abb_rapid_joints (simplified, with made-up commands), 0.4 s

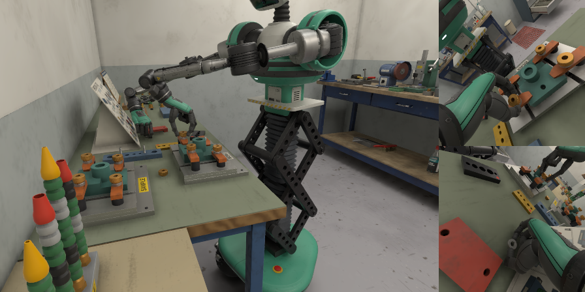R joints 61 50 -74 49 118 -80 -109, 482 -364 -5, 0 1 -100, -12 99 1, 11, tips 17 29 106, 18 64 107, 6 45 62, -10 43 56, -22 42 51. L joints 82 -14 -97 31 104 -113 -155, 445 -34 99, -1 0 -100, 92 -38 -1, 25, tips 17 -25 124, 24 -64 125, 6 -64 126, -10 -43 56, -22 -42 51. Torso joints 345. Base. Camera 846 840 381, -51 -79 -33, -84 54 -1
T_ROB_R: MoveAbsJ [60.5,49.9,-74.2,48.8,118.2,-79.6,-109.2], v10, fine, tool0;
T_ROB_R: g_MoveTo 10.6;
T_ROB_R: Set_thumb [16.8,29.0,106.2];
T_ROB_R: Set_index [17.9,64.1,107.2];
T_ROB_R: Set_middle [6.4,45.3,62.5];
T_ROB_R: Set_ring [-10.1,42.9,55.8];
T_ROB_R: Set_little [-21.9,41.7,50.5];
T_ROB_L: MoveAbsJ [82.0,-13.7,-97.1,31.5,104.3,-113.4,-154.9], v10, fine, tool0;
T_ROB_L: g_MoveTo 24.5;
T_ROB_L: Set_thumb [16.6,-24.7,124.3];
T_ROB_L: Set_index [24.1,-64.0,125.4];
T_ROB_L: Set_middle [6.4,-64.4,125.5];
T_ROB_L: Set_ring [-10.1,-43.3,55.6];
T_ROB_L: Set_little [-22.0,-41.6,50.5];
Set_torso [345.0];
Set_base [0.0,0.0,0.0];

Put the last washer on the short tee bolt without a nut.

T_ROB_R: MoveAbsJ [60.4,49.6,-74.3,48.3,118.1,-79.6,-109.4], v10, fine, tool0;
T_ROB_R: g_MoveTo 0.0;
T_ROB_R: Set_thumb [17.0,33.1,104.2];
T_ROB_R: Set_index [19.0,57.8,104.9];
T_ROB_R: Set_middle [6.4,44.5,63.2];
T_ROB_R: Set_ring [-10.2,43.1,55.7];
T_ROB_R: Set_little [-21.5,41.7,50.5];
T_ROB_L: MoveAbsJ [82.1,-14.4,-97.6,30.7,103.8,-113.5,-155.6], v10, fine, tool0;
T_ROB_L: g_MoveTo 31.9;
T_ROB_L: Set_thumb [16.1,-21.7,124.3];
T_ROB_L: Set_index [24.2,-68.0,125.4];
T_ROB_L: Set_middle [6.4,-68.6,125.5];
T_ROB_L: Set_ring [-10.3,-43.5,55.5];
T_ROB_L: Set_little [-21.7,-41.5,50.5];
